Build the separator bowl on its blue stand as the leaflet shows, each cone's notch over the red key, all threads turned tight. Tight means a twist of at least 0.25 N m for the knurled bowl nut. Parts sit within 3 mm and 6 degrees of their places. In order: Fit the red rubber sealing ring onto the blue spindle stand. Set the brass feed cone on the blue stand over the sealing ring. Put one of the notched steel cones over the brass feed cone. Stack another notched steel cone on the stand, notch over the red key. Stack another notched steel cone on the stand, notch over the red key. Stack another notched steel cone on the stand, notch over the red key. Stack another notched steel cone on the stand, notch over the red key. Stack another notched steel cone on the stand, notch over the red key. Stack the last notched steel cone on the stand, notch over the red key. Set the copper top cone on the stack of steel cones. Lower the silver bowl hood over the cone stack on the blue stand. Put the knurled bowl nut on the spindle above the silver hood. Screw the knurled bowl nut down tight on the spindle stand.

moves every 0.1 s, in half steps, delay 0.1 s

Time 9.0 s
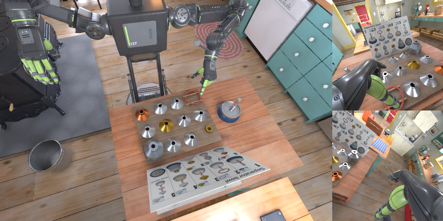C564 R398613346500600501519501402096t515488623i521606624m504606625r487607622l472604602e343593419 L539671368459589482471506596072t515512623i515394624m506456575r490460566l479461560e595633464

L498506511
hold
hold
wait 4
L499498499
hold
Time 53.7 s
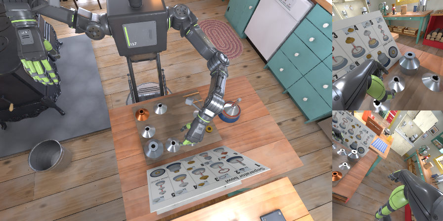C564 R398613346500600501519501402096t515488623i521606624m504606625r487607622l472604602e342593419 L514686301455589508516499599033t515486624i515421625m506456574r490460566l478461559e564658393

L489540495
L500516500
L504502501499500499500
L503498503
hold
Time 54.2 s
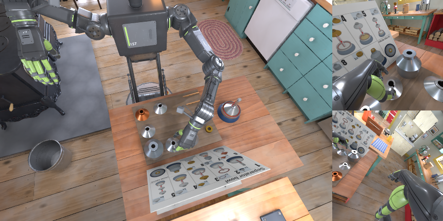C564 R398613346500600501519501402096t515488623i521606624m504606625r487607622l472604602e342593419 L509695298455589506514500599033t515486624i515421625m506456574r490460566l478461559e560661391

L501504501t500495500i500505500
L500514503
L500520503t500495500i500505500
L500522503t500496500i500504500
L500518503t500497500i500504500
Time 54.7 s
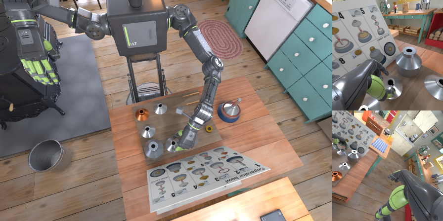C564 R398613346500600501519501402096t515488623i521606624m504606625r487607622l472604602e342593419 L509698298455589506514500599026t515482624i515426625m506456574r490460566l478461559e559663391

L500510503t500497500i500504500
Lt500496500i500504500
Lt500501500i500504500
Lt500499500i500501500
Lt500495499i501505499m500500499r500500499l501500499
Lt500492499i501506499m500500497r500500497l501500498
Lt500492499i500507499l501500497
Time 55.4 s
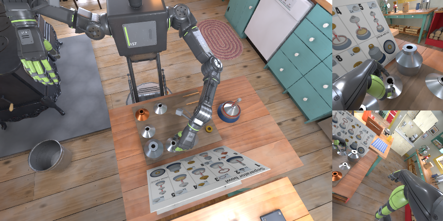C564 R398613346500600501519501402096t515488623i521606624m504606625r487607622l472604602e342593419 L509700298455589506514500599020t516479624i516431625m506456574r490460566l479461559e559664392

Lm500500497r500500497
Lt500493499i500507499m500500497r500500497l500500498
Lm500500497r500499498l500499498
Lr500499498
L503498503
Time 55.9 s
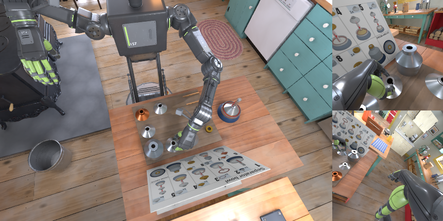C564 R398613346500600501519501402096t515488623i521606624m504606625r487607622l472604602e342593419 L509700298455589506514500599018t516477624i515432626m506456568r490459561l479460555e559664392

L503496503
L501496501t500492499i501507498m500500499
L500494503500498500500
L500482503t500491498i501508498l500500499
L502464504t500493499i501506499m500499498r499499498
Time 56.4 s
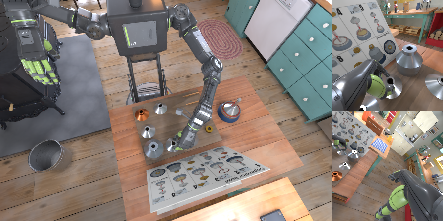C564 R398613346500600501519501402096t515488623i521606624m504606625r487607622l472604602e342593419 L509699299455589506513500599016t516476624i515433625m506456567r490459560l479460555e559664392

L515444511500502500500t500495499i500505499m500499499r499499499
L538426524
L566424540500504500500
L591434555500506500500t500494499i501506499e562472545
L605444563500508500500t500493499i501507499e566474556
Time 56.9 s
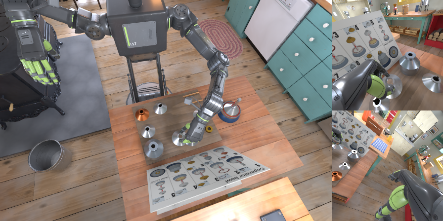C564 R398613346500600501519501402096t515488623i521606624m504606625r487607622l472604602e342593419 L519683305456589507515500599016t515476624i515433625m506455566r490458559l478459554e566658395

L608450566501508501500t500492498i501508498m500500499r500499499l500500499e559476557
L610454567501508501500t500491498i501509498m500500498r500499498l500499498
L610454564500508500500t501490498i502510497r500499498
L610454564500508500500t501488497i502511497m500500498r500499498
L610454564501508501500l500500499
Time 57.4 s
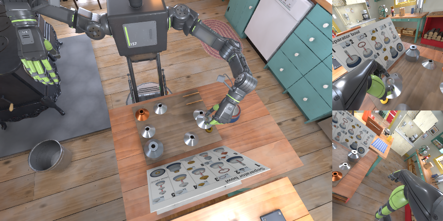C564 R398613346500600501519501402096t515488623i521606624m504606625r487607622l472604602e342593419 L549670322456589509522501598016t515475624i516434625m506455564r490457557l478459552e582652411

L608456566501508501500i501511497
L613460567501508499500
L610470564501506499500
L602480560500506500500
L587490554t501491498i501509498
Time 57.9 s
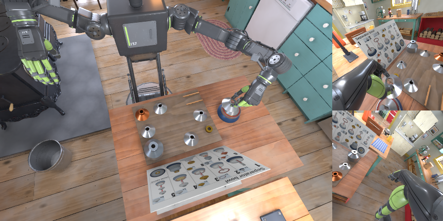C564 R398613346500600501519501402096t515488623i521606624m504606625r487607622l472604602e342593419 L579660339456589512528500596015t515475624i515434625m506456563r490457556l478459551e589646422

L562498539501504499500t501489498i501510497e506484514
L536502523i501511497
L513500509t501491498i501509498
L500498503t501494499i501506499
Lt501495499i501505499m500500502r500501501l501500501
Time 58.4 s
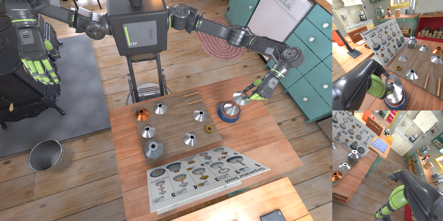C564 R399613346500600501519501402096t515488623i521606624m504606625r487607622l472604602e343592419 L591660346457589514530500595016t515475624i515434625m506456563r490457556l478459551e591643425

Lt500495499r500501502l501500502
Lm500500503r500501502l501501502
hold
L497496503
hold
hold
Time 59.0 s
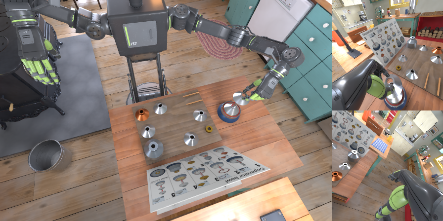C564 R399613346500600501519501402096t515488623i521606624m504606625r487607622l472604602e343592419 L591660346457589514530500595016t515475624i515433625m506456566r490458558l478460553e591643425

hold
L496518502500502500500
L494536500500504500500
L496538499
L496532499500502500500
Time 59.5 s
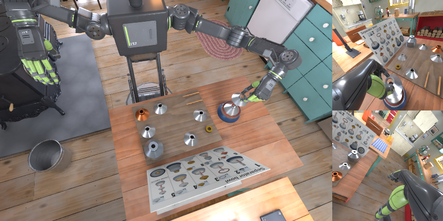C564 R398613346500600501519501402096t515488623i521606624m504606625r487607622l472604602e343593419 L591664346457589514531500595016t515475624i515433625m506456566r490458558l478460553e591645426

L496530502
L497532503
L499546501
L499558501
L499556501
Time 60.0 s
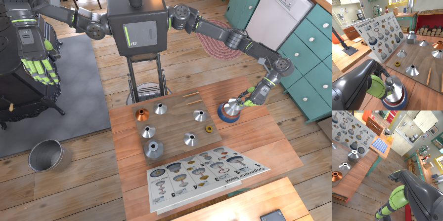C564 R399613346500600501519501402096t515488623i521606624m504606625r487607622l472604602e343593419 L590675346457589515532500595016t515475624i515433625m506456566r490458558l478460553e590649427

L499544501
L499528501
L499518501
L499508501
hold
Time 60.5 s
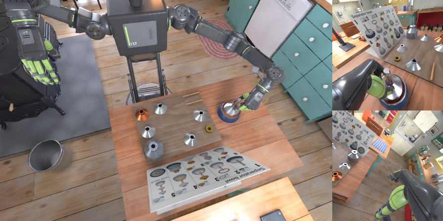C564 R399613346500600501519501402096t515488623i521606624m504606625r487607622l472604602e343593419 L590687346457589515532499595016t515475624i515433625m506456566r490458558l478460553e590653428

Lt501493499i501506499r500500501
Lt501492498i501507498r500500499
Lt501494499i501506499m500500499r500500499
L499498501t500498500i500502500m500500499
Lt500501500i500499500m500500501r500500501
L499496501t500503500i500497500m500500501
L499492501t500505500i500495500
L501472501t500511500i500488500m500501503r500501503l500500502
L506448500t500508500i500490500m500501505r500502503
